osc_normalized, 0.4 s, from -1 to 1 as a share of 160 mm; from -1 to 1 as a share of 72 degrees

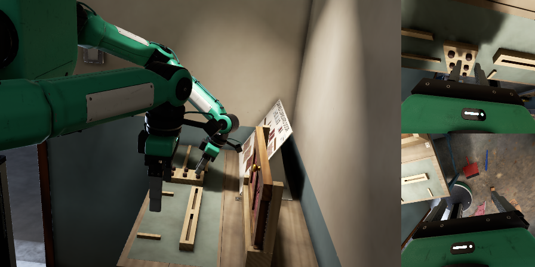R 480 -300 1138, 0 0 -100, 0 -100 0, 110. L 514 379 861, -42 0 -91, 0 -100 0, 32. Base. Camera 585 -981 1519, -5 93 -35, 99 8 7

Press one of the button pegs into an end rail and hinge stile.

[0.000, 0.000, 0.000, 0.000, 0.000, 0.000, -1.00, -0.002, 0.004, -0.074, 0.000, 0.000, 0.000, 0.42, 0.000, 0.000, 0.000]
